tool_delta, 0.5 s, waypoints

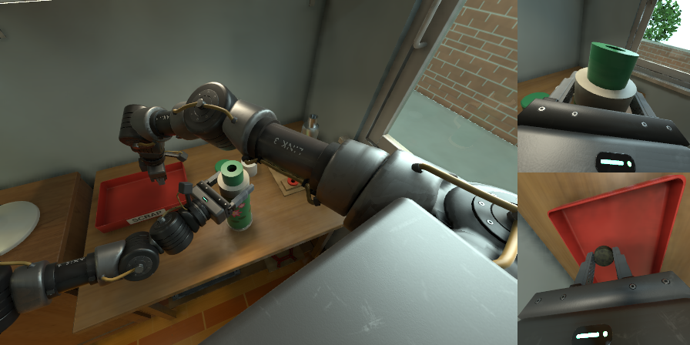R -349 575 470, -23 96 16, 35 23 -91, 32. L -58 451 359, 68 -2 74, 74 0 -68, 83. Base. Camera 659, 0 76 65, 100 0 0

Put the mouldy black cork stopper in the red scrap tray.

R508508549501499501468 L491500499500499500490 B500500500
